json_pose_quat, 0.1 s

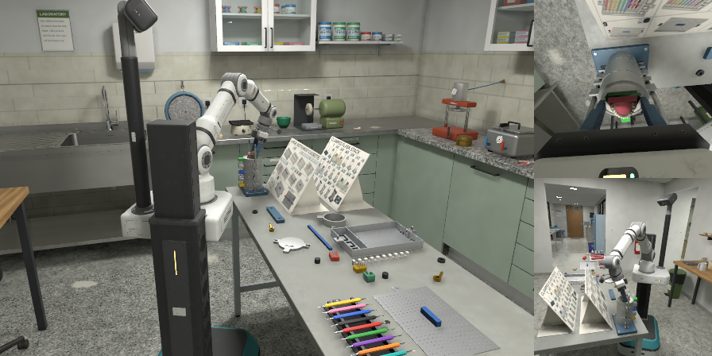R 654 -139 205, -13 31 -94, -92 -39 0, 62. Base. Camera -1371 -449 713, 95 11 -30, 12 -99 0
{"arm": {"position": [0.654, -0.139, 0.205], "rotation": [0.094, -0.820, 0.546, 0.143], "gripper": 0.062}, "base": [0.000, 0.000, 0.000]}

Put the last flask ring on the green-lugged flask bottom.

{"arm": {"position": [0.654, -0.142, 0.223]}}
